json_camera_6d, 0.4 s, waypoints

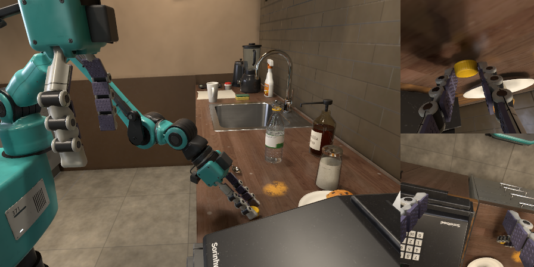R -137 7 319, 4 93 37, -2 -37 93, 100. L 129 186 634, 69 72 2, 34 -36 87, 30. Camera 447, -4 -93 -36
{"right": {"position": [-0.137, 0.007, 0.319], "rotation": [-0.999, 0.043, -0.003, -0.018, -0.366, 0.930], "gripper": 0.100}, "left": {"position": [0.129, 0.186, 0.634], "rotation": [-0.636, 0.592, 0.496, 0.344, -0.357, 0.868], "gripper": 0.030}}

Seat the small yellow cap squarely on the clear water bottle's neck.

{"right": {"position": [-0.125, 0.006, 0.338], "rotation": [-0.995, 0.095, -0.001, -0.037, -0.379, 0.925], "gripper": 0.100}, "left": {"position": [0.143, 0.043, 0.626], "rotation": [-0.676, 0.658, 0.331, 0.095, -0.368, 0.925], "gripper": 0.001}}
